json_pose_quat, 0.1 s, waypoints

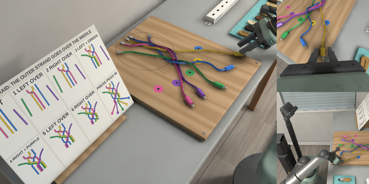R 396 -53 40, 56 36 -74, 55 -84 1, 34. Camera 184 870 751, 41 -52 -75, -79 -61 0
{"arm": {"position": [0.396, -0.053, 0.040], "rotation": [0.099, -0.895, -0.266, -0.344], "gripper": 0.034}}

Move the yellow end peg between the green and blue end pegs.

{"arm": {"position": [0.397, -0.051, 0.020], "rotation": [0.095, -0.900, -0.250, -0.345]}}
